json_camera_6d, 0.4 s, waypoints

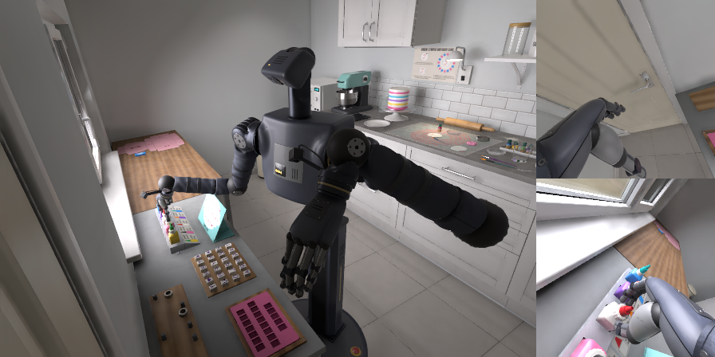R -505 169 1474, 8 90 44, -59 -31 74, 34, tips 15 23 124, 24 72 125, 6 71 125, -10 42 58, -22 41 52. L 72 158 549, 7 90 44, 67 -37 64, 96, tips 15 12 123, 21 -106 124, 4 -106 125, -13 -107 122, -28 -104 102. Base. Camera 860, -7 -90 -44
{"right": {"position": [-0.505, 0.169, 1.474], "rotation": [-0.800, 0.317, -0.509, -0.595, -0.312, 0.741], "gripper": 0.034, "thumb": [0.015, 0.023, 0.124], "index": [0.024, 0.072, 0.125], "middle": [0.006, 0.071, 0.125], "ring": [-0.010, 0.042, 0.058], "little": [-0.022, 0.041, 0.052]}, "left": {"position": [0.072, 0.158, 0.549], "rotation": [-0.737, -0.247, 0.629, 0.672, -0.366, 0.644], "gripper": 0.096, "thumb": [0.015, 0.012, 0.123], "index": [0.021, -0.106, 0.124], "middle": [0.004, -0.106, 0.125], "ring": [-0.013, -0.107, 0.122], "little": [-0.028, -0.104, 0.102]}, "base": [0.000, 0.000, 0.000]}

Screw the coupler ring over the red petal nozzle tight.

{"right": {"position": [-0.506, 0.169, 1.475], "rotation": [-0.061, 0.438, -0.897, -0.995, 0.043, 0.089], "gripper": 0.035, "thumb": [0.015, 0.022, 0.124], "index": [0.024, 0.071, 0.125], "middle": [0.006, 0.072, 0.125], "ring": [-0.010, 0.041, 0.064], "little": [-0.021, 0.039, 0.059]}, "left": {"position": [0.071, 0.158, 0.549], "rotation": [-0.737, -0.246, 0.629, 0.672, -0.366, 0.644], "gripper": 0.096, "thumb": [0.015, 0.012, 0.123], "index": [0.021, -0.106, 0.124], "middle": [0.004, -0.106, 0.125], "ring": [-0.013, -0.107, 0.122], "little": [-0.028, -0.104, 0.102]}, "base": [0.000, 0.000, 0.000]}
